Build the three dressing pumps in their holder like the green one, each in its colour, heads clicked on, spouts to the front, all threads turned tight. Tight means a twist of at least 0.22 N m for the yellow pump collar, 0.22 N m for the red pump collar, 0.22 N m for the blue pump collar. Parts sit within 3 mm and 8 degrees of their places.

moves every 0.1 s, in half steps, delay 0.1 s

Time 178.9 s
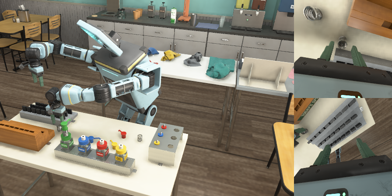C530 R323704647500600501425500566075e331665722 L363751600500600500403500526050e440688589

L502528502
L502532500
L502530500
L500522500
L500514500
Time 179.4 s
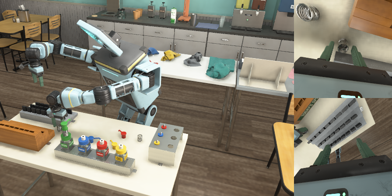C530 R323704647500600501425500566075e331665722 L364759600500600500403500526050e439692590

hold
hold
L500498500500500500476
hold
L500500500
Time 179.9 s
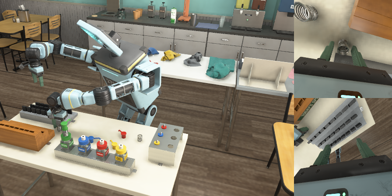C530 R323704647500600501425500566075e331665722 L364760600500600500403500526040e439693590

hold
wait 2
L500498500
L500486500
L502470498
L516452486
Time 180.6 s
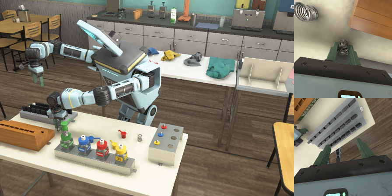C530 R323705647500600501425500566075e331665722 L364758600500600500403500526029e440691589

L532442470e537458460
L550440454e551454448
L564444444
L568446440
L568444438
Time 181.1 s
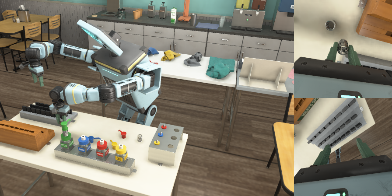C530 R323704647500600501425500566075e331665722 L374744591500600500404500526029e450682578

L570444438
L570444438
L568444438
L568444440
L566446440
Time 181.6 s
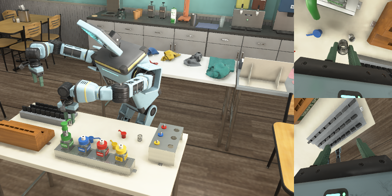C530 R323704647500600500425500566075e331665722 L395727572500600500404500526029e474673565

L568450438
L571462436e567482484
L575474433e570486485
L577480431
L580480430
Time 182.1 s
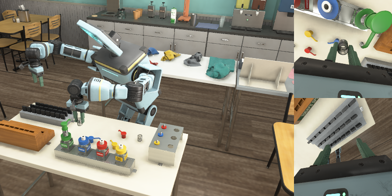C530 R323705647500600501425500566075e331665722 L415716554500600500404500526029e494669561

L578476429500500500500
L578478429
L578480429
L575486433e550496502
L564504444
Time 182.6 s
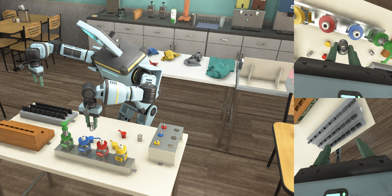C530 R323704647500600500425500566075e331665722 L434711536500600500404500526029e507670560

L548524456
L530540472
L512532487
L502522498
L500512502
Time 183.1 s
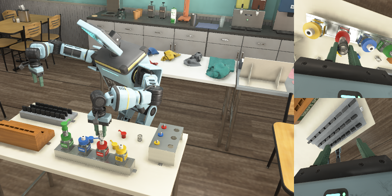C530 R323705647500600501425500566075e331665722 L446717526500600500404500526029e515673560

hold
L500502500
hold
hold
L502502500
L502506502
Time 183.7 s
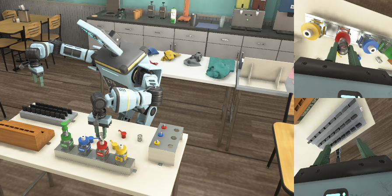C530 R323704647500600501425500566075e331665722 L446718526500600500404500526029e515674560

L502514502
L500518500
L500520500
L500518500
L500516500
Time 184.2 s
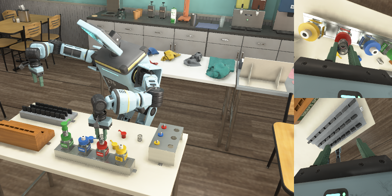C530 R323704647500600501425500566075e331665722 L446723526500600500403500526029e516676560

L500512500
hold
hold
hold
L500500500500500500519
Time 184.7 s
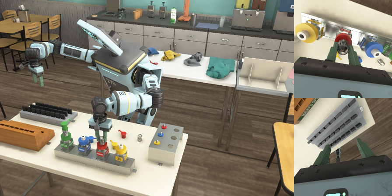C530 R323704647500600501425500566075e331665722 L446725526500600500404500526029e516676559

hold
hold
hold
L500492500
L500478500
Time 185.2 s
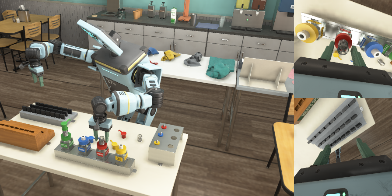C530 R323704647500600501425500566075e331665722 L446724526500600500403500526048e516676560

L496456501
L491434507500500500503
L477434519
L457452537
Re500500500 L435474552e455476502
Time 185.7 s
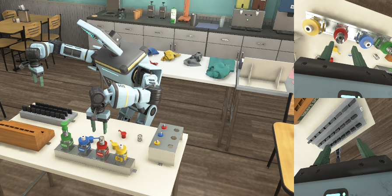C530 R323704647500600501425500566075e331664722 L441710531500600500404500526051e511670560

L421488563
L415494568
L414498570
L417496568
L415496568e430488515
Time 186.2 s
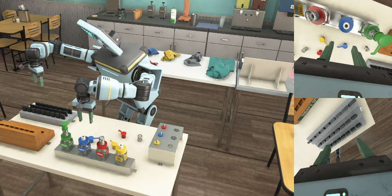C530 R323704647500600501425500566075e331664722 L421708547500600500404500526051e497667561

L419500566e431488517
L426508561e431494519
L435530554e442506515
L444562543
L451578538500502502500
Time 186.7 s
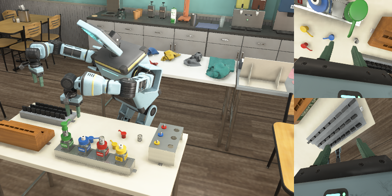C530 R323705647500600501425500566075e331665722 L400712564500600500403500526051e478666565

L455590537
L455590539
L453590538
L455590537
L457586533
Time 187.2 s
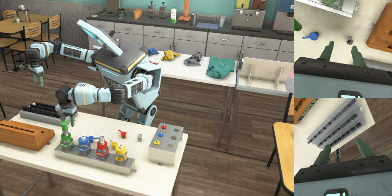C530 R323704647500600501425500566075e331665722 L386739575500600501404500527051e463680570

L466572526
L480550516
L491528507
L498512502
hold
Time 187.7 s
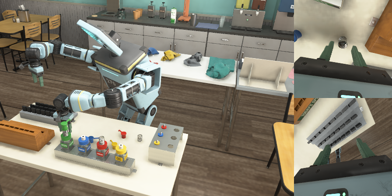C530 R323704647500600501425500566075e331665722 L381751579500600500404499527051e458687573

hold
hold
L502510500
L504522501
L502530500
L500530500e494508503
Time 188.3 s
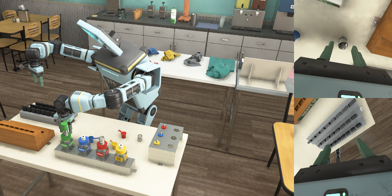C530 R323704647500600501425500566075e331665722 L381754580500600501404499527051e458688573

L500526500
L500518500
hold
L500502500
L500500500500500500474
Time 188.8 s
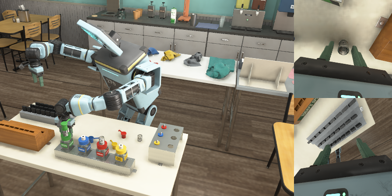C530 R323704647500600501425500566075e331665722 L382760580500600501404499527051e457690573

hold
hold
hold
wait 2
L500498500
L500486500
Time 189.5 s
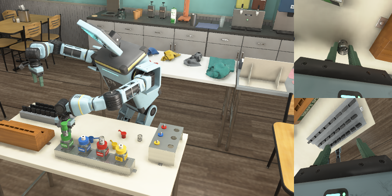C530 R323704647500600501425500566075e331665722 L382760580500600501404499527029e457690573

L502470500
L515446496
L530426490
L540414485
L544412484
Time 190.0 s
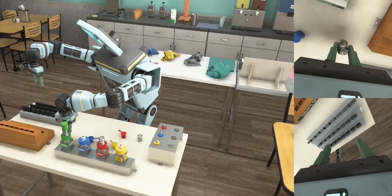C530 R323704647500600500425500566075e331665722 L386746578499600500404499527029e464681569

L545418482
L547426476
L559440463
L569448450
L568452442e569478483
